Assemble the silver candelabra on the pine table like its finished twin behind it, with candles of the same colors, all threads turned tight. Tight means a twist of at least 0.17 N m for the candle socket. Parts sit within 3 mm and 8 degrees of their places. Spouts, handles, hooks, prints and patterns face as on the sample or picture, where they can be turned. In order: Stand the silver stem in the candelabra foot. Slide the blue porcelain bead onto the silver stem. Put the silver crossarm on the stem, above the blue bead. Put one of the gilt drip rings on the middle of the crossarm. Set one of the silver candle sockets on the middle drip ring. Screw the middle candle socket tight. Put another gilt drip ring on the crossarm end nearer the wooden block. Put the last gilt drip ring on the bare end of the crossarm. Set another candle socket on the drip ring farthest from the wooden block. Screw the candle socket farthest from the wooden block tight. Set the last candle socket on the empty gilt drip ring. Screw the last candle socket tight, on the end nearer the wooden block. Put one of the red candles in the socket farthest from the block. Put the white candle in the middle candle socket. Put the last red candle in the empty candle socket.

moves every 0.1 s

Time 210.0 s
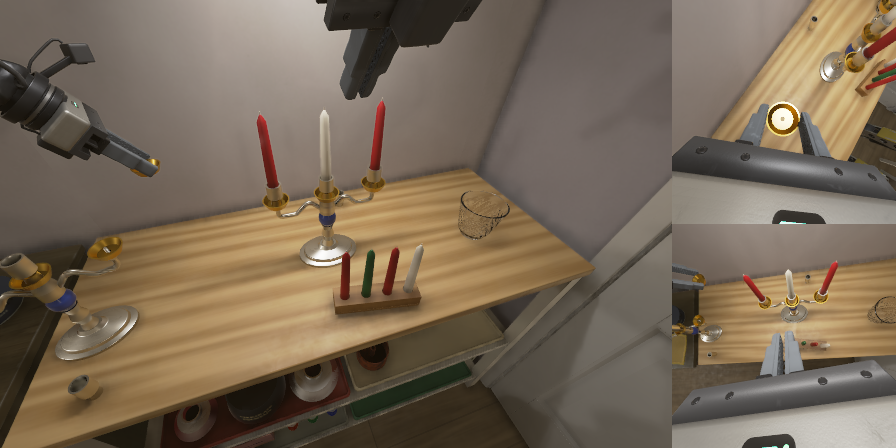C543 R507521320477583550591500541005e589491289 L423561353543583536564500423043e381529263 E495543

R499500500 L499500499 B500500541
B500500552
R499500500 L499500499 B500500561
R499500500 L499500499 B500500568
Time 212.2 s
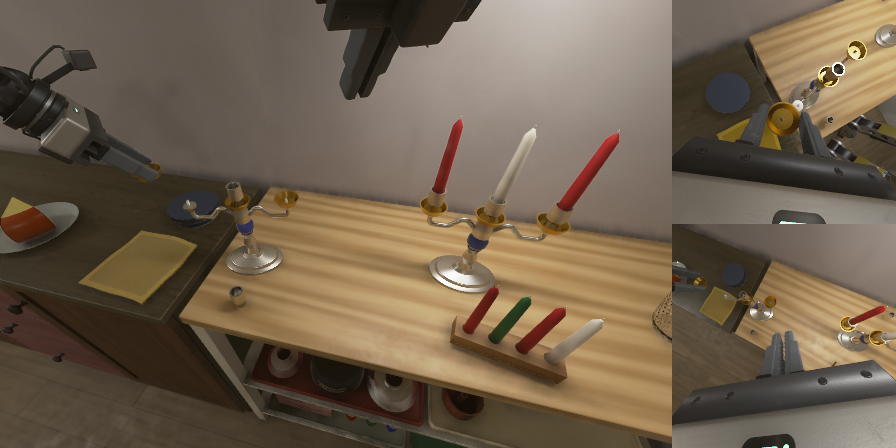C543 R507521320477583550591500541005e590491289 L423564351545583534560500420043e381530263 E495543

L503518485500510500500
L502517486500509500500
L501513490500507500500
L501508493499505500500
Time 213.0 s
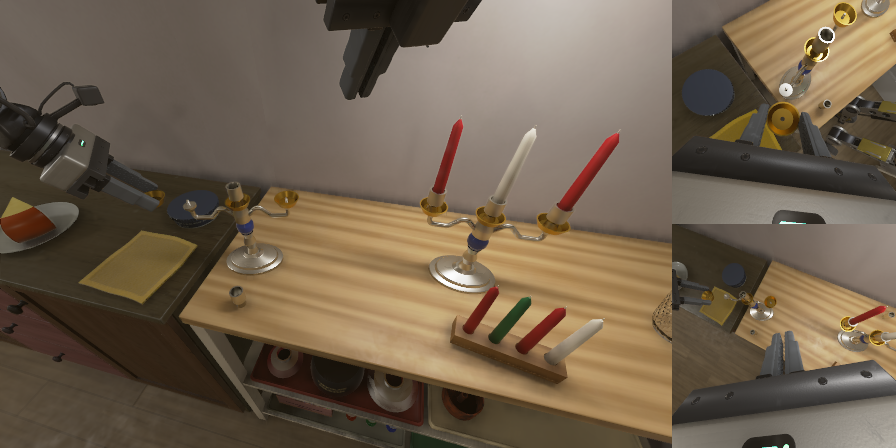C543 R507521320477583551591500541005e590491289 L424572344549583526547500412043e380533260 E495543

hold
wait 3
L505500503
L510500505
L513501507
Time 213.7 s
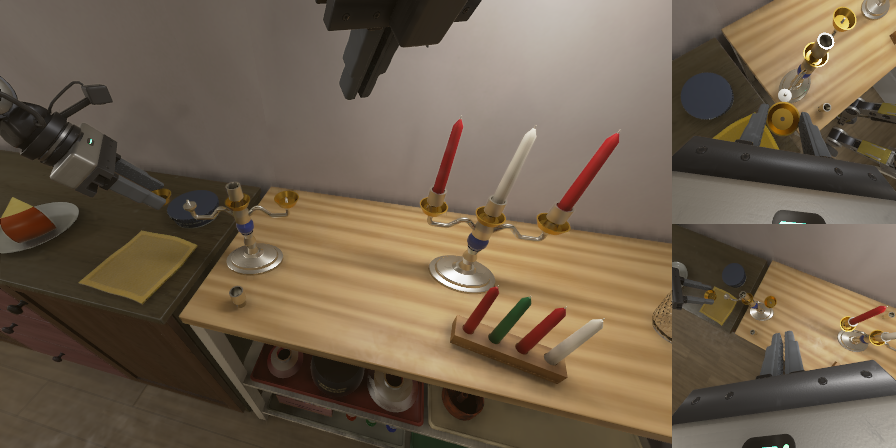C543 R507521320477583551591500541005e590491289 L427572346549583526547500412043e380533261 E495543

L515501508
L516501509
L516500509
L512500507
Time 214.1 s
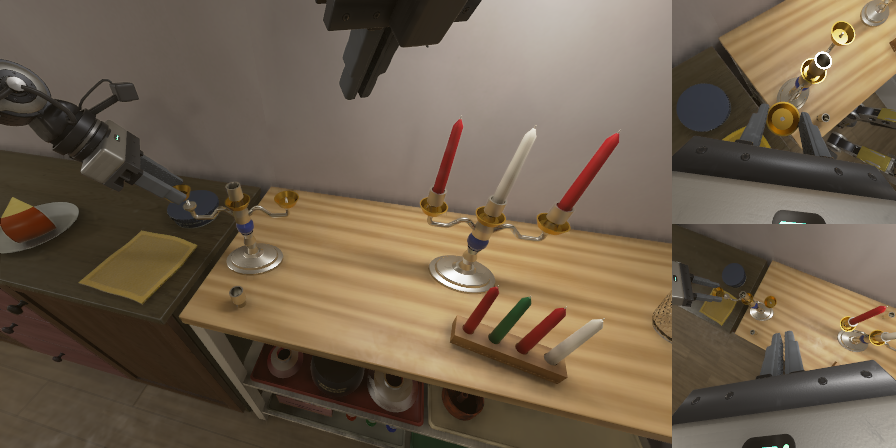C543 R507521320477583551591500541005e590491289 L433572349549583526547500412043e383533266 E495543

L508501504
L503503502500499499500
L501505500
L500507500
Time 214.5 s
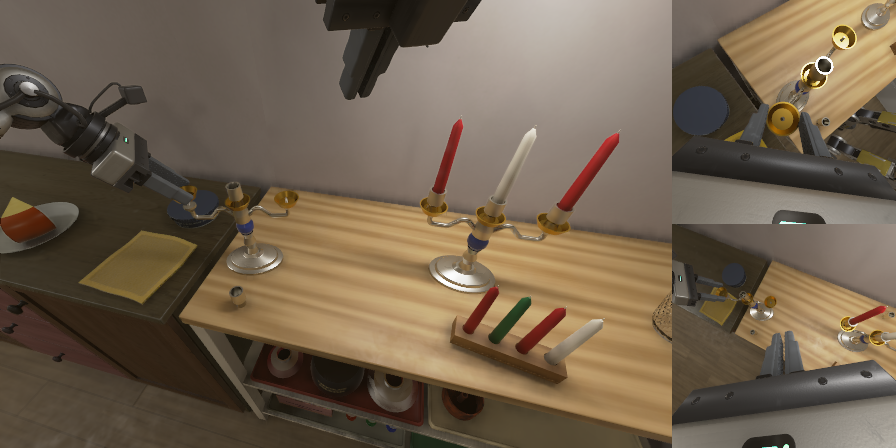C543 R507521320477583551591500541005e590491289 L435574350550583527548499412043e384534268 E495543

L500509500
L500510500
L500510500
hold
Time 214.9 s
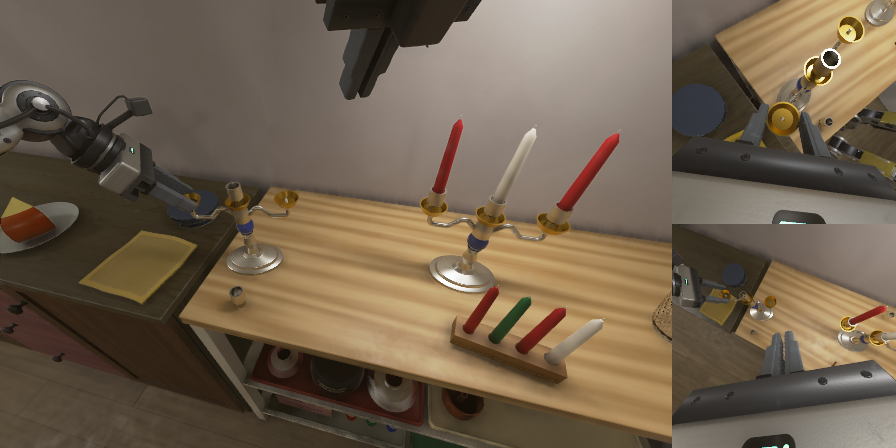C543 R507521320477583551591500541005e590491289 L435578350550583527548499412043e384535268 E495543

hold
hold
L500501500
L500501500500500500514
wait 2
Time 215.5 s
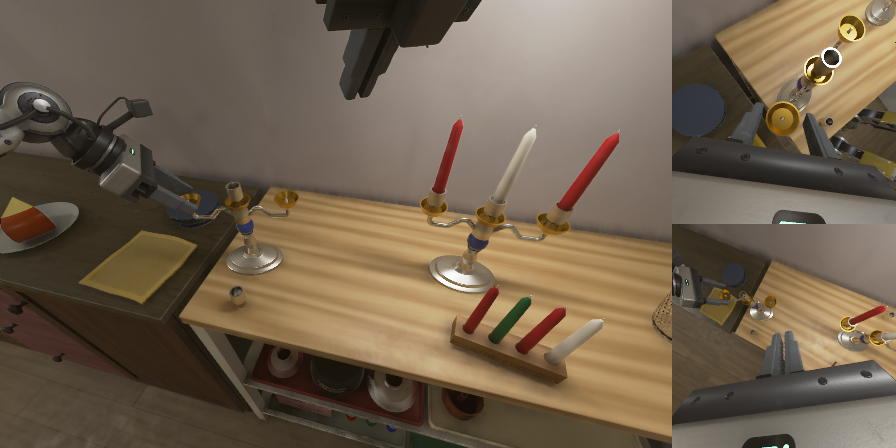C543 R507521320477583550591500541005e590491289 L435578350550583527548500412057e384535267 E495543

hold
L498496499
L495490498
L495482493
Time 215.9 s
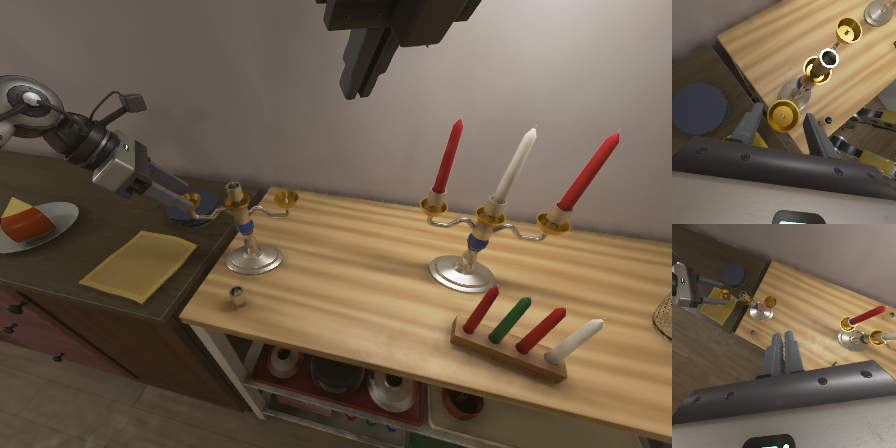C543 R507521320477583550591500541005e590491289 L434576350550583527548500412057e384535267 E495543

L496476487
L505480479500500500488
L519491471
L527506468e491497484
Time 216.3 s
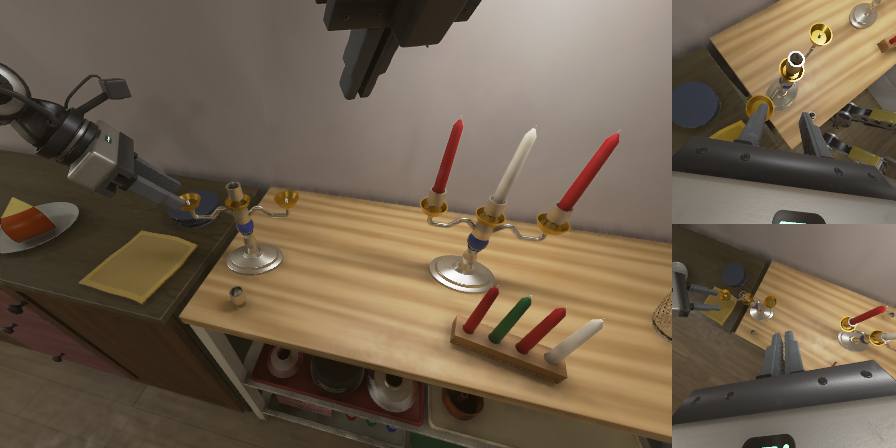C543 R507521320477583550591500541005e590491289 L439569339549583527548500412045e380532261 E495543

L527519470
L523530475
L518538480
L516542482
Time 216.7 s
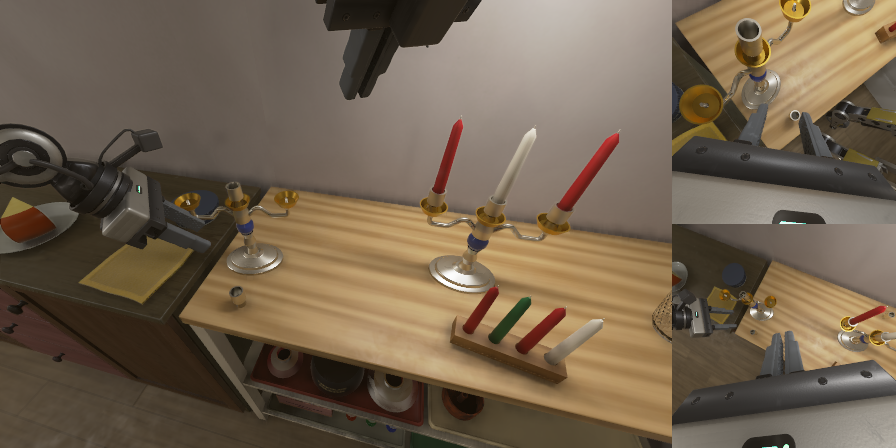C543 R507521320477583550591500541005e590491289 L448583329549583527548500412045e378535256 E495543

L515542483
L513537485
L511529488
L507520492
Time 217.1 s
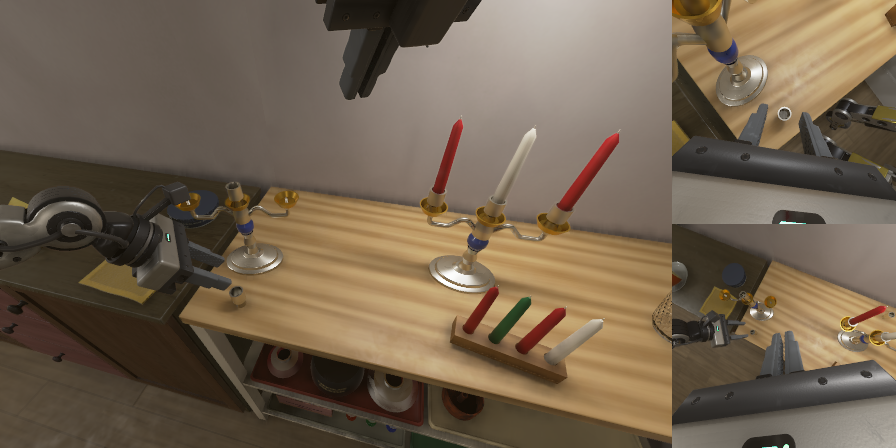C543 R507521320477583550591500541005e590491289 L454598322550583527548500412045e378540256 E495543

L504512495
L502506498
L501502499
hold
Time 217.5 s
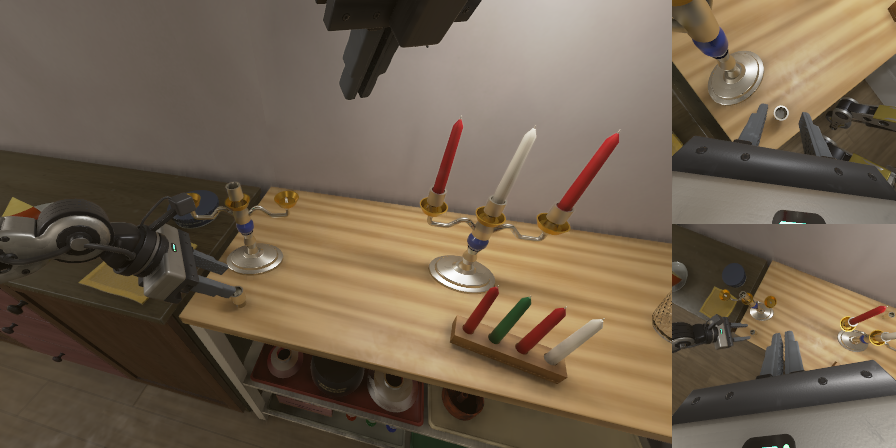C543 R507521320477583551591500541005e590491289 L455600321550583527548500412045e378541256 E495543

L500500500
hold
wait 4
L501508501
L503517502
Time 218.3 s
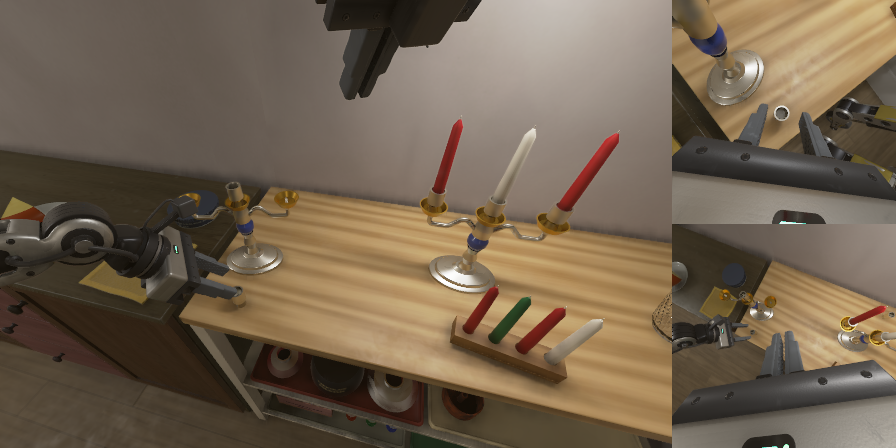C543 R507521320477583551591500541005e590491289 L455603322550583527548500412045e379541256 E495543

L504523503500500501500
L504524503e505506509
L503521502
L502516502
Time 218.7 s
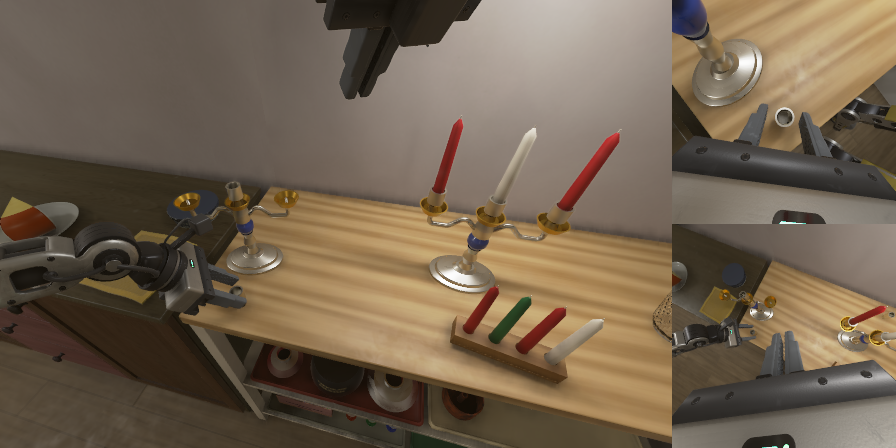C543 R507521320477583550591500541005e590491289 L456612323549583527548500412045e381544259 E495543

L502512501
L502508501
hold
L500501499
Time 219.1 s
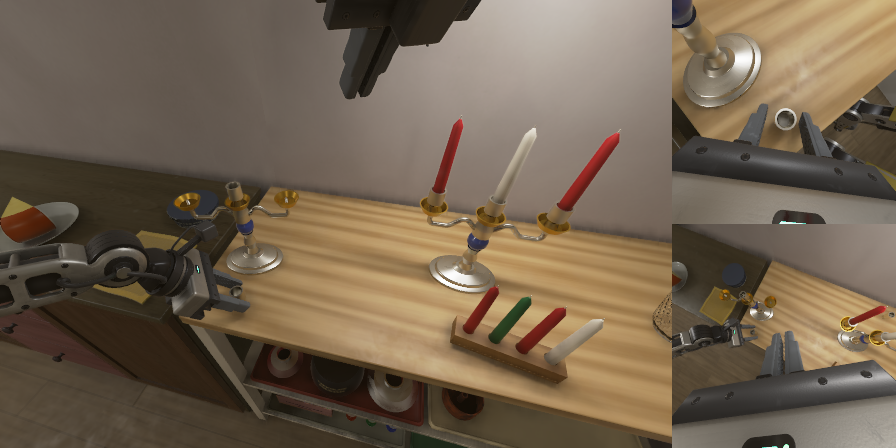C543 R507521320477583551591500541005e590491289 L457615323549583527548500412045e382546261 E495543

L500500500500500500460
L500500500500500500460
L500500500500500500460
L500500500500500500490
L500500500500500500490
L500500500500500500490
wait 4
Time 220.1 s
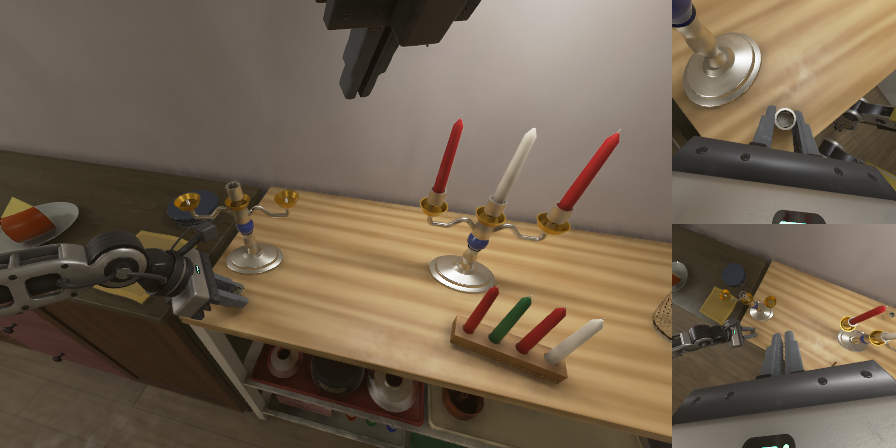C543 R507521320477583551591500541005e590491289 L457615323549583527548500412024e382546261 E495543

L500491500
L499481501
L495470504
L490462507
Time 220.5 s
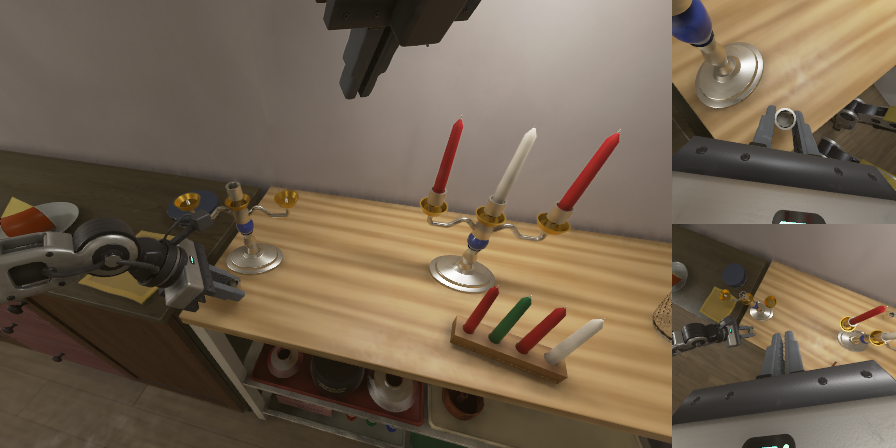C543 R507521320477583551591500541005e590491289 L457610323549583527548500412024e380543259 E495543

L485457510
L480455514
L478454516
L478455516e497484497
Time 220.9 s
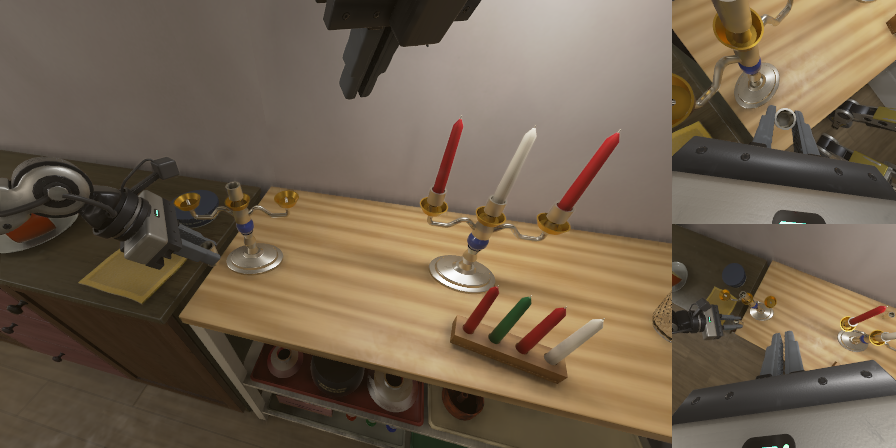C543 R507521320477583551591500541005e590491289 L448588329549583527548500412024e378537257 E495543

L478455516e499485500
L477456516e500487502
L472464519
L468475523
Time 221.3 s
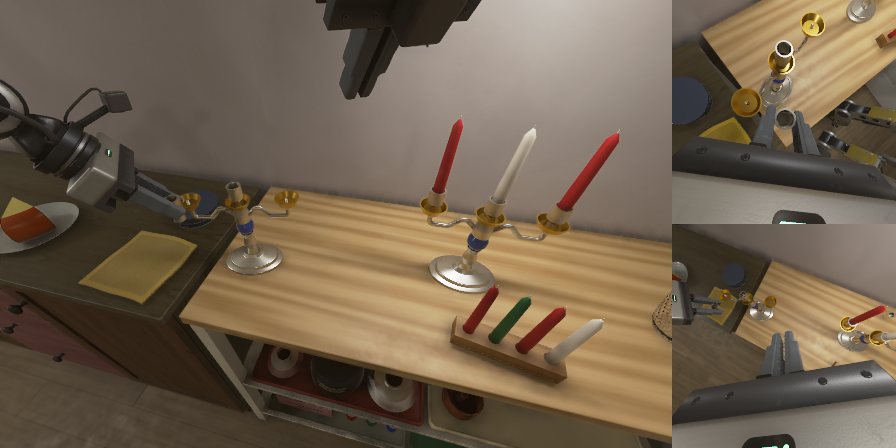C543 R507521320477583551591500541005e590491289 L437570337549583527548500412024e379531258 E495543

L471491521
L477504517
L485508511
L492506506
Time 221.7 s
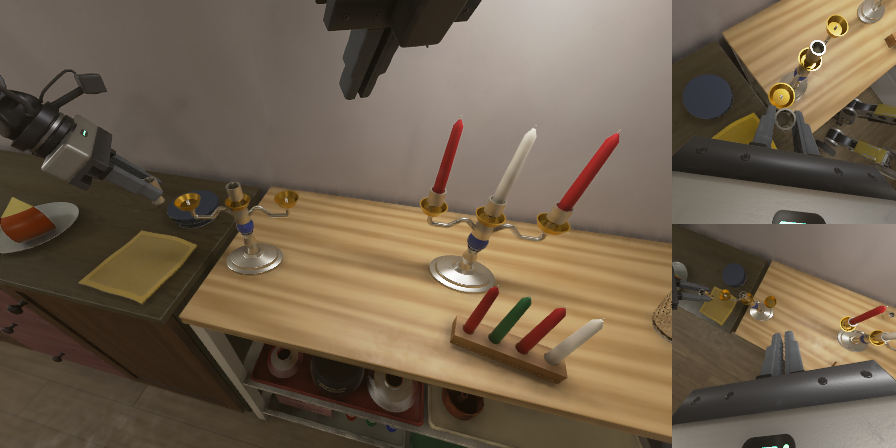C543 R507521320477583551591500541005e590491289 L427569344549583527548500412024e380532261 E495543

L497503502500500500500
hold
hold
L500500500
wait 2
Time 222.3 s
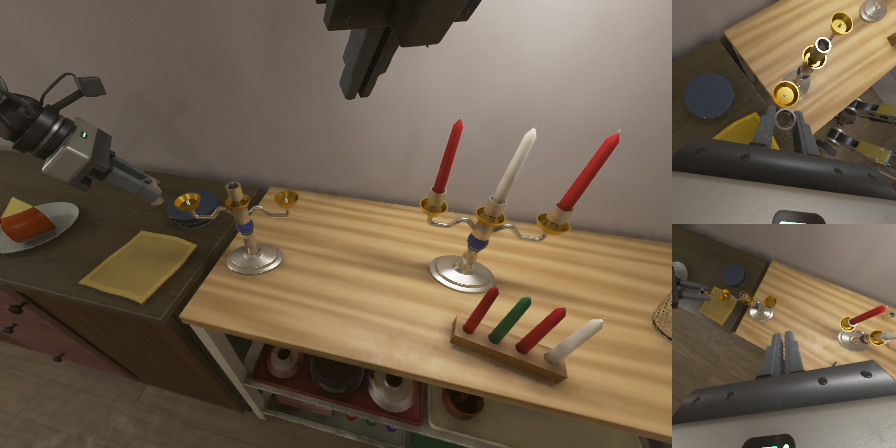C543 R507521320477583551591500541005e590491289 L426570345549583527548500412024e380532261 E495543

L506500503
L513501507
L518501510
L519501510
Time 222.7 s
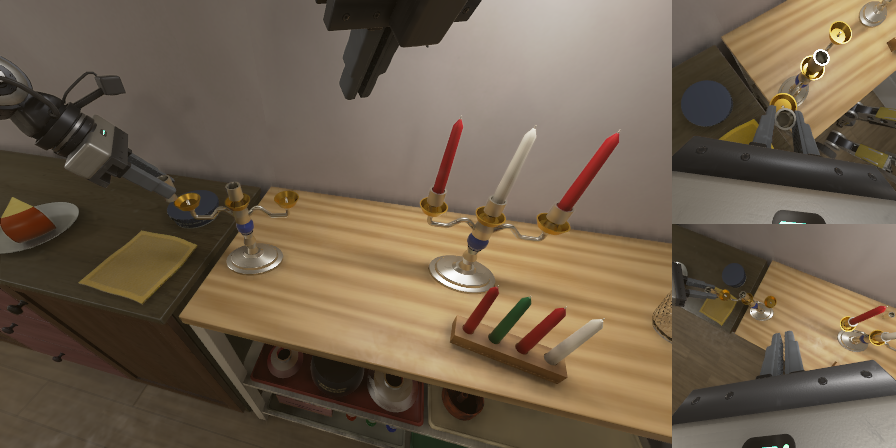C543 R507521320477583551591500541005e590491289 L432570348549583526548500412024e382532265 E495543

L515501508
L510501505
L505503502
L502505501
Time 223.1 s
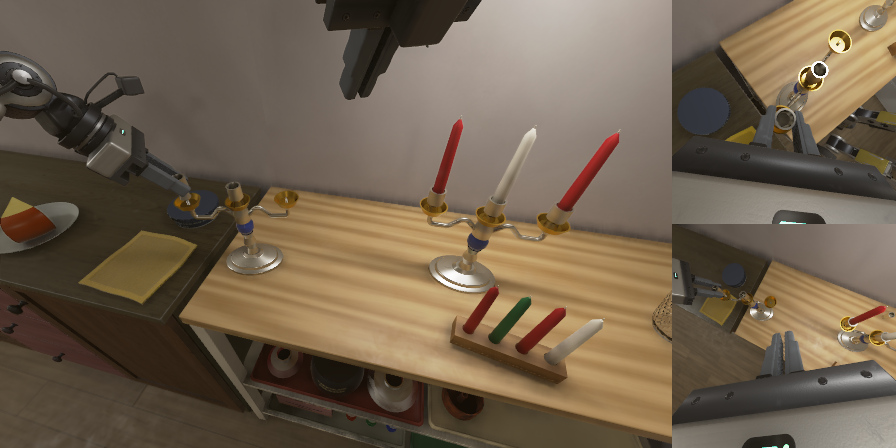C543 R507521320477583551591500541005e590491289 L436571350549583526548500412024e384532268 E495543

L500508500
L499509500
L499506500
hold
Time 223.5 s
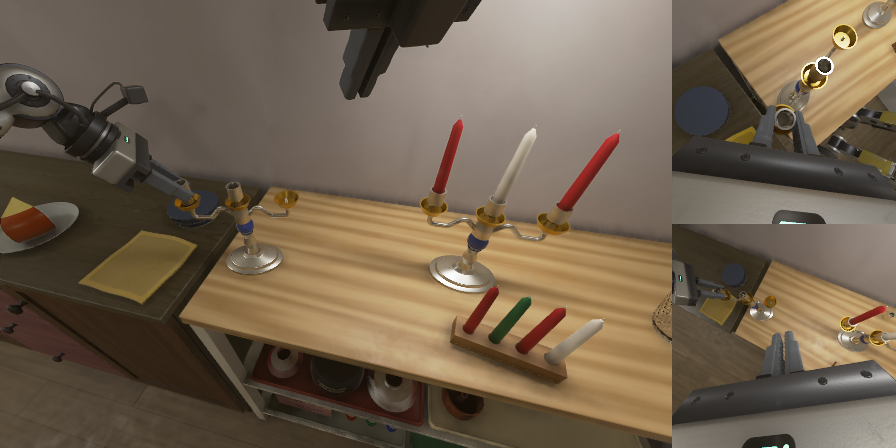C543 R507521320477583550591500541005e590491289 L435574350549583527548500412024e384534268 E495543

hold
L500501499500500500512
hold
hold
hold
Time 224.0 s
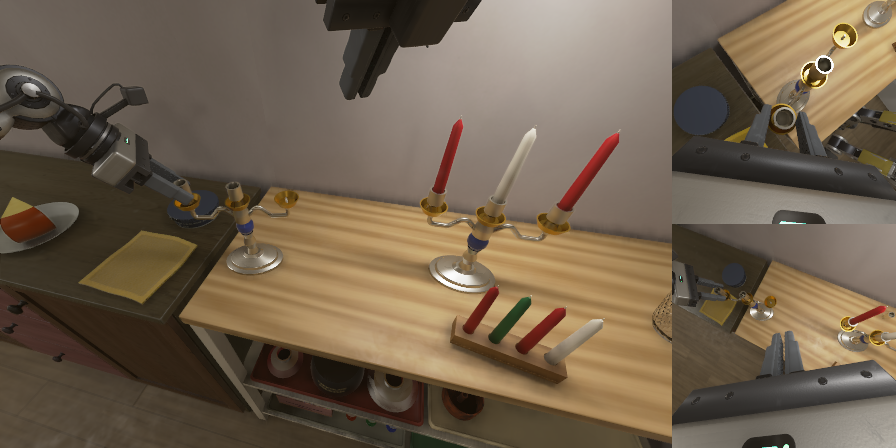C543 R507521320477583551591500541005e590491289 L435574350549583527548500412036e384534268 E495543

R497505500 L500500501498500504500
R491516499501499500500 L499502500494500510500
R484528498501497501500 L499502500491500515500
R478537498501496501500 L498502500491500517500
